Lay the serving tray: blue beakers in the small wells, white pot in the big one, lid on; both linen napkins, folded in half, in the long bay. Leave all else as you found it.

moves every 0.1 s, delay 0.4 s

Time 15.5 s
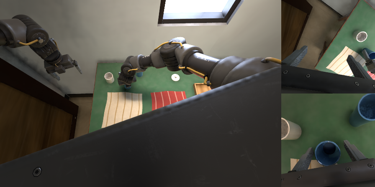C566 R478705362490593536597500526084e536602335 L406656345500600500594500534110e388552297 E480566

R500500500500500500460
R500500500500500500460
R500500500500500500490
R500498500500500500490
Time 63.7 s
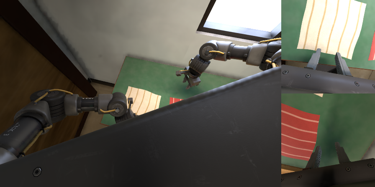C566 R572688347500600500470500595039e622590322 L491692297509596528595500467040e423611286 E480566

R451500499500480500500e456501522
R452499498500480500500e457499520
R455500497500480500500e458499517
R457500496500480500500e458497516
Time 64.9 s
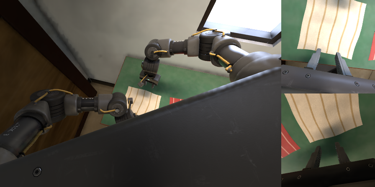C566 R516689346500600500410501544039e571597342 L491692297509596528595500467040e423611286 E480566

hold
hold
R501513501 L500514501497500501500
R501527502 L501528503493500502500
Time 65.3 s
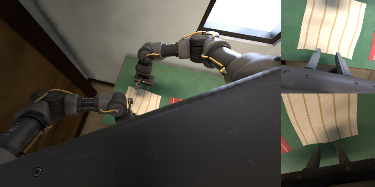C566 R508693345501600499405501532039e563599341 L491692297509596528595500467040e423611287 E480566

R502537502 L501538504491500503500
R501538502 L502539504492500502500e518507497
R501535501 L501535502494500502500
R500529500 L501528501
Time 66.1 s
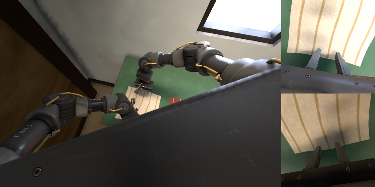C566 R508711346501600499405501532039e558606336 L492711298505599515595500467040e430614284 E480566

R500505500500501500500 L500505500
R500505500500500500490 L500506500500501500490
R502505499500500499490 L501505500500500500490
R502504499499500499490 L500505500500500500490
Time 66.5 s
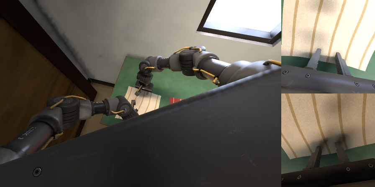C566 R509716347500600500405500532038e556609334 L492716299505599515595500467040e433616283 E480566

R502504499499500500490 L500504500499500500490
R502503499499500500490 L499504500499500500490
R502503500499500499491 L499504500500500500490
R502503500499500499491 L500503499500500500494
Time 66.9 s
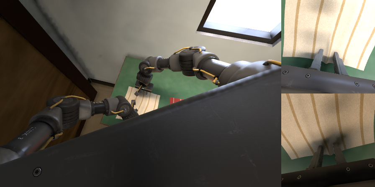C566 R508716347500600501406500533028e556609334 L492716299505599515594500467022e432616283 E480566

R501503500500500500495 L500504499500500500495
R502503500500500500495
hold
hold
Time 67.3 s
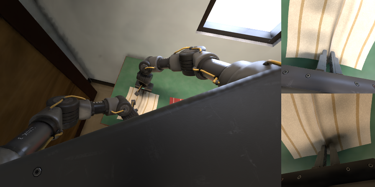C566 R508716347500600500406500533009e555609334 L492716299505599515594500467003e432616283 E480566

hold
R502492500 L499493500
R502479500500500500500 L499480500500500499500e492492507
R500464501501500502500 L500465501499500497500e485486512
R500456500501500505500 L500457499498501495500e480483512
R500453499502500506500 L500453499498501494500e477483511
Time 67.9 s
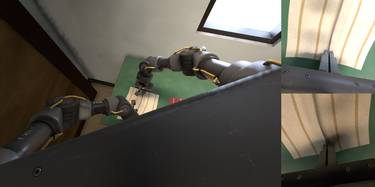C566 R508716347500600500405500533002e556609334 L492716299505599515594500467002e432616283 E480566

R500452500502500507500 L500452500498501493500e477481511
R500454500502500507500 L500453500498501492500e478481510
R500456501502500507500 L500455501498502493500
R500464500502500506500 L500463500498501494500
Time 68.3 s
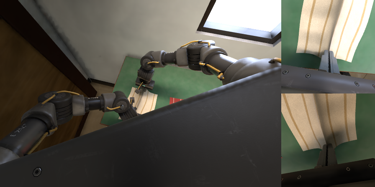C566 R509704346497600501406497533002e564604338 L492704298509599514594496466002e426612286 E480566

R500472500501500505500 L500472500498501495500
R500484500 L500484499
R500494500500500501500
L500500500500500500500
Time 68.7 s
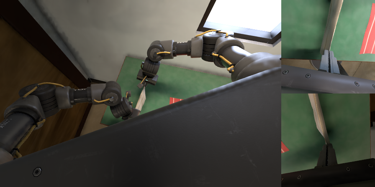C566 R509685346487599505406486532002e576596342 L492685299519597511593486465002e418604290 E480566

hold
hold
hold
hold
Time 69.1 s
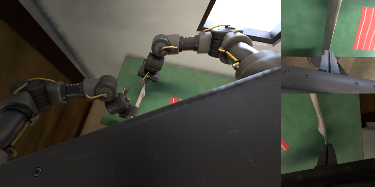C566 R509677346483598506407482532002e580593343 L492677299524597510591481464002e414601292 E480566

hold
B500500498
B500500491
B500500479
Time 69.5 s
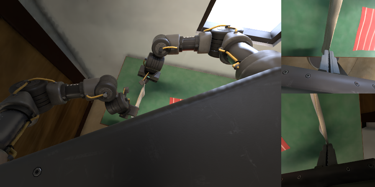C566 R509677346482598506407481532002e580593343 L492677299524597510592481464002e414601292 E480566

B500500467
R502500500 B500500455
B501500445
B501500437
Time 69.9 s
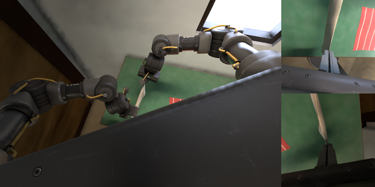C566 R509677346483598506407482532002e580593343 L492677299524597510592481464002e415601292 E480566

R501500500 L501500500 B501500430
B500500425
B500500421
B500500420
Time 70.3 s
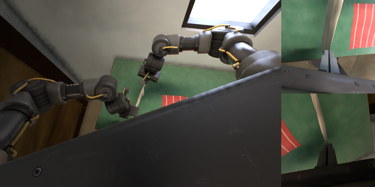C566 R509677346483598506407482532002e580593343 L492677299524597510592481464002e414601292 E480566

B501500422
B501500426
B500500432
B500500438
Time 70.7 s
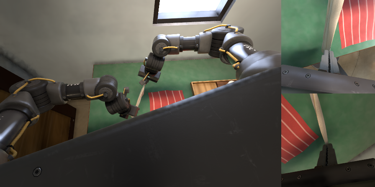C566 R509677346483598506407482532002e580593342 L492677299524597510592481464002e415601291 E480566

B500500447
B501500458
R499500500 B500500470
L498500500 B500500481
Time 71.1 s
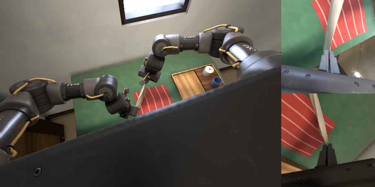C566 R509678346482598506407481532002e580593342 L492677299524597510592481464002e415601291 E480566

R498500500 B500500492
B501500494
R498500500 B503500486
B504500474
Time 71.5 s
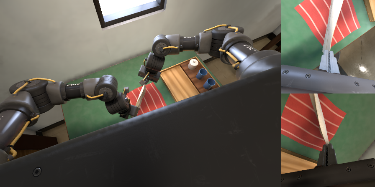C566 R509677346482598506407481532002e581593342 L492677299523597510592481464002e415601293 E480566

R502500501 B506500464
B507500455
B509500447
B510499439
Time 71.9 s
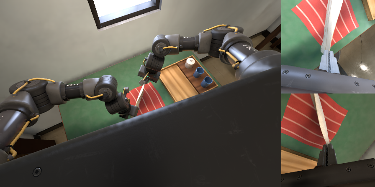C566 R509677347483598506407482532002e580593343 L492677299524597510592481464002e415601292 E480566

B511499433
L501500500 B512499427
B512499425
R501500500 B513499420
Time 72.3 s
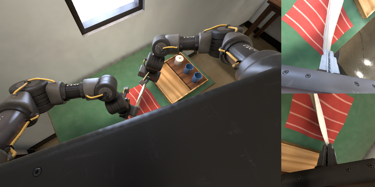C566 R509677346483598506407482532002e580593343 L492677299524597510592481464002e414601292 E480566

B513499419
R501500499 B513499417
B513499418
B513499420
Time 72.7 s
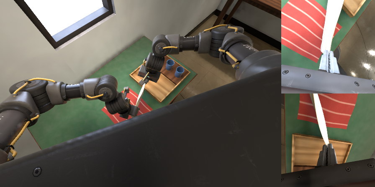C566 R509677346483598506407482532002e580593343 L492677299524597510592481464002e415601292 E480566

B513499423
B512499429
B511499433
B509499440
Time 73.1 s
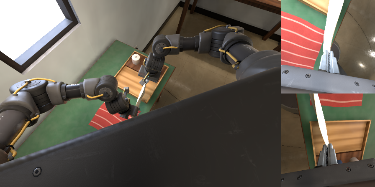C566 R509677346482598506407482532002e580593342 L492677299524597510592481464002e415601292 E480566

B508499447
R499499500 B507499457
Re498497502 L499500499 B506499465
B504499474
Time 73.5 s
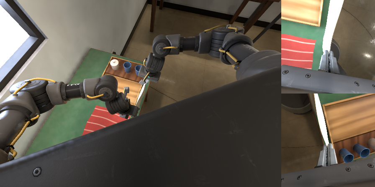C566 R509678346482598506407481532002e580593342 L492677299524597510592481464002e415601291 E480566

R499500500 B502499484
R499500499 L499499499
hold
hold
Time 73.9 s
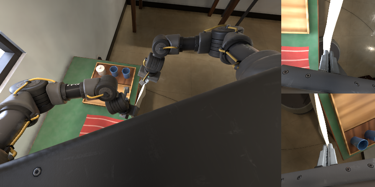C566 R509677346482598506407481532002e580593343 L492677299524597510592481464002e414601292 E480566

hold
hold
B500500500
hold
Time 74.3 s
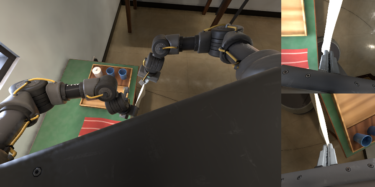C566 R509677346482598506407481532002e580593343 L492677299524597510592481464002e414601292 E480566

hold
hold
hold
hold
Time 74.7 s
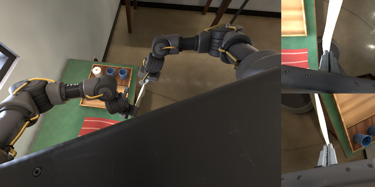C566 R509678346482598506407481532002e580593343 L492677299524597510592481464002e414601291 E480566

hold
R497500501499505500500 L489500505501504502500
R493500503498510501500 L477500510501509504500
R489500504497514502500 L466500515502513505500
R487499505496516502500 L462500517503515506500
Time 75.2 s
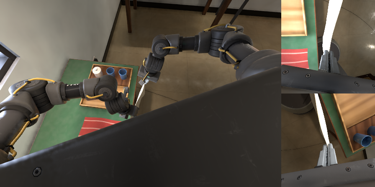C566 R509678346482598506407481532002e580593343 L492677299524597510592481464002e414601292 E480566

R487499504496518502500 L460500520504517506500
R487499504497518502500 L461499520504517506500
R486500502497517503500 L461499521504516506500
R485500502497517503500 L463500521504516506500e479483499
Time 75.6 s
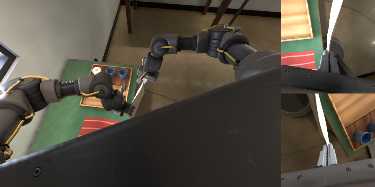C566 R506678347482598505412481543002e578593343 L484677302520597509588486455002e410598292 E480566

R485500500497518503500 L463500523505516505500e480483498
R484499500497518504500 L463500524506516505500e479484496
R484499500497518504500 L463500524506516505500e480486495
R483500499498517504500 L465500523506517504500e481487494
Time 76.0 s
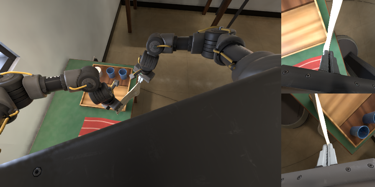C566 R502677349480598505424482562002e574595343 L470677309515598510577495437002e400592292 E480566

R482500498498517504500 L466500524506517504500
R481500498498518504500 L466499526506516504500
R480499498498518504500 L467500526506516503500
R479499497499517504500 L468499526507516502500
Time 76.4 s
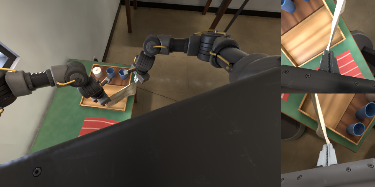C566 R494677349476597506446482582002e571598341 L453677320510598515559506419002e392585290 E480566

R478500497499517504500 L469500526508517502500
R477499497499518505500 L470500526508517502500
R476499497500518505500 L470500527507516501500e490491496
R476500496500517504500 L472499527507516501500
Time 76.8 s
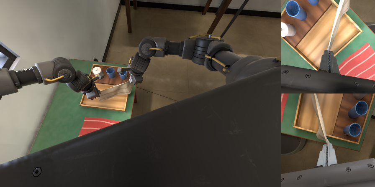C566 R486677348473596509469482593002e566602339 L439677331510597521538516409002e385581288 E480566

R475501497500517504500 L473500528507516500500
R476503500500516504500 L475503528507515500500
R485512508501512503500 L484512529505510500500
R494520515501506502500 L494521526503506500500
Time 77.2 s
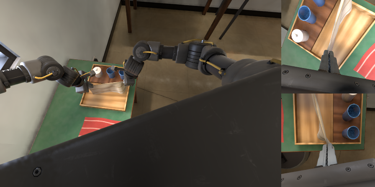C566 R477677347470594515494482598002e560605337 L427677341514595528515526405002e380578285 E480566

R500528512500502501500e499504496 L500528515
R502532502e499507494 L500531502
R500532489e499511490 L498532489
R498530480 L497530481
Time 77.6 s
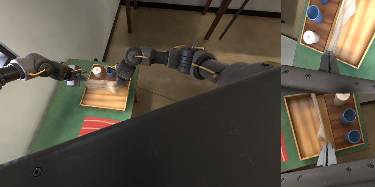C566 R468679348469593522516482597002e553609334 L418679353520592533496534406002e381578286 E480566

R497527476 L496528476
R499527475 L497527475
R499526475 L498526475
R499527475 L497526475
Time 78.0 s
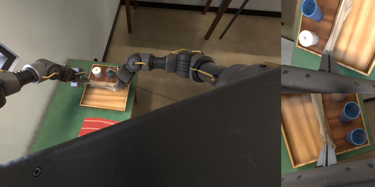C566 R467691349469592522519483597002e551612330 L417691355521592533494535406002e387586286 E480566

R498525475 L496523475e496512487
R497521475 L496520476
R498516477 L497516478
R499511481 L498511481
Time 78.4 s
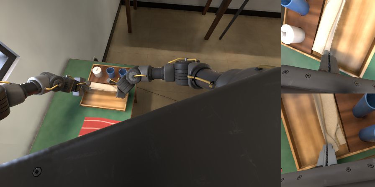C566 R466702340469592523519483597002e550618325 L416702346521592533494535406002e386594281 E480566

R500506488 L499505489
hold
hold
R501500500
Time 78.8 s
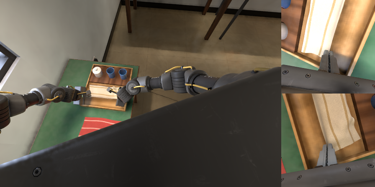C566 R465711330469592523518483597002e548622319 L415711336521592533494535407002e385599276 E480566

hold
R501500499500500500512 L499499499500500500512
R500499498 L499499498
R500499495 L499499495
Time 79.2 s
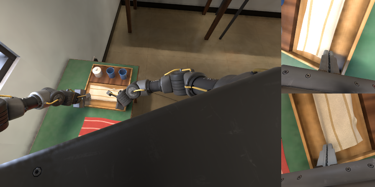C566 R465712327469592523518483597002e548623317 L415712333521592533494535407002e384599274 E480566

R499498492 L500499492
R499498489 L499498489
R498498488 L499498488
R498493490e500499501 L499492490
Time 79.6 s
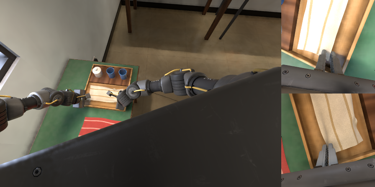C566 R465712327469592523518483597012e548624317 L414712333521592533494535406014e383599274 E480566

R499481495 L500481495
R500470498500500500510 L500469498500500500511
R500462496 L500462496e479472499
R499466484499499500514 L498466483497500502518e480472498
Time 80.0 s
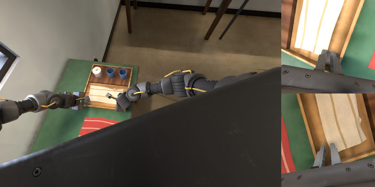C566 R464712323469592523518483597014e548624316 L414712329521592533494535407014e380598271 E480566

R499478467497499499500 L496479465493501504500
R498490452495498499505 L496491451490501506505
R497496447495498499500e492514478 L495497447490501506500
R497497446495497499500e491513476 L495498446490501506503
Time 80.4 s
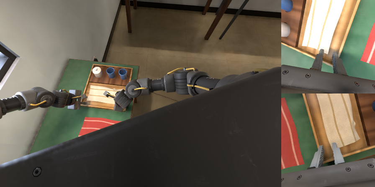C566 R464699320468592522518483597031e551623318 L413699326520592533494535406031e373590270 E480566

R498497446495497499500e490514473 L496499446490500506500
R499497447495498499503e491514470 L498498446490500506500
R498498447495498499500e491513469 L499498446491500505500
R498498450495498499500e491511469 L499498449492500505500
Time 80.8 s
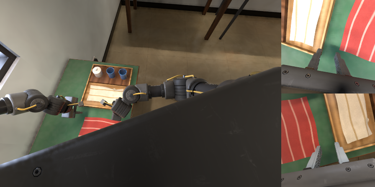C566 R463694302469594516515489598037e550628312 L412694308513597521491523403040e366584266 E480566

R499498455496498499500e492510472 L499499454492500504500e496506488
R498498463496499499500e493508476 L500500462493500504500e497509487
R499498472497499499500 L500500471495500503500
R499499482 L500499481497500502500
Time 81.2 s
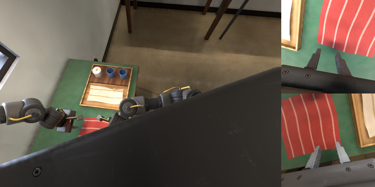C566 R462693280470595508512495599040e547633300 L411694285505599509490509401040e363582262 E480566

R501500491499499500500 L500500491
R500500498 L501500498
hold
hold
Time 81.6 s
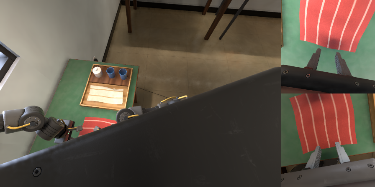C566 R462692266471596503510500599040e544637290 L410693271500600501490501401040e362585257 E480566

R499514501500501496500 L500513501
R497528501499501492500 L500526502500501500500
R496537502499501491500 L499536503
R497539502499501492500 L499538504500501500500
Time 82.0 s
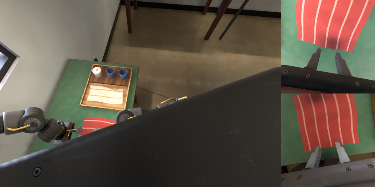C566 R462692264471596502510500600040e544637289 L410693270500600500490500401040e362585257 E480566

R499535502499501494500 L500535503
R500528501 L501528501e512516503
R501522500 L500522500
R500517500 L500517500
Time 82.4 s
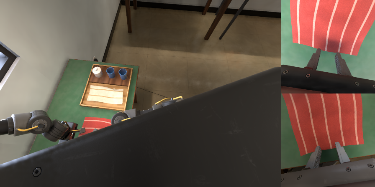C566 R461704265480598502511500599040e539636289 L410704271500600500489500401040e364591257 E480566

R500510500 L500511500
R500505500500500500487 L500505500500500500487
L500505500
R500506500500500500490 L500506500500500499490
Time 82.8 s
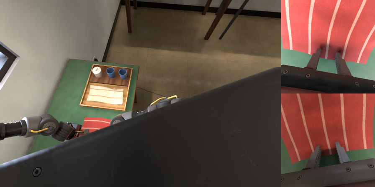C566 R460715265484599501512501599040e534634289 L410715271500600500488500401040e369598258 E480566

R500505500500500500490 L499505499500500499490
R500505500500500500490 L499505499500500500490
R500504500499500500490 L499504500500500500490
R501504501500500500490 L500504500500500500490
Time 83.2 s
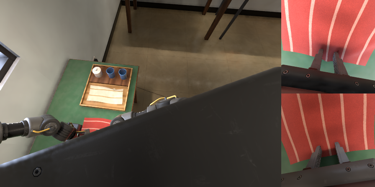C566 R460716266484599502512500599030e532634290 L410717272500600500488500401028e370599258 E480566

R501504501500500500491 L500503500500500499490
R501504500500500499495 L500503500500500499494
R501504500500500499495 L500503500500500499495
R501504501500500500495
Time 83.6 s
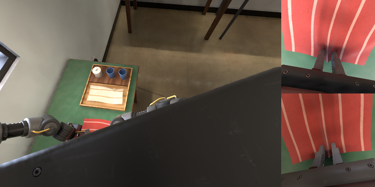C566 R460716266484599501511500599012e532634290 L410716272499600500488500401013e370599258 E480566

Re499498504
hold
hold
hold
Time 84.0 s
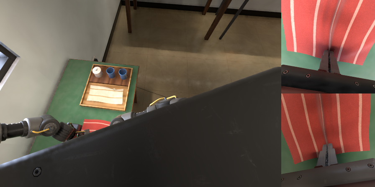C566 R460716265484599502511500599003e533634289 L410716272500600500488500401002e370599257 E480566

R501493501 L499492500500500500500
R501480501 L499479500500500501500
R500464500503501502500 L499464501500500503500
R500456500506501505500 L501456500500500505500e490476509
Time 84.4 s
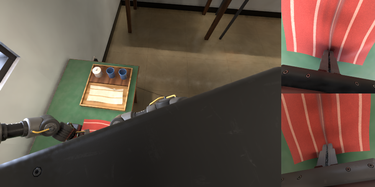C566 R460716265484599501511500599003e532634290 L410716272500600500488500401002e370599257 E480566

R501452500508501506500 L501452500501500506500e493475514
R501452500509502507500 L501452500501500507500
R500453500509502507500 L500455500500500507500
R499455500508502506500 L500457500500500507500
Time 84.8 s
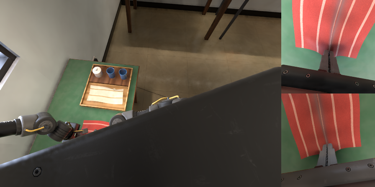C566 R461706265482598504512498599002e536635289 L411706271498600500488500401002e368595257 E480566

R500462501507502505500 L499463500500500506500
R501471501506502504500 L499472500500500505500
R501483501504501503500 L499485500500500504500
R500493500502501501500
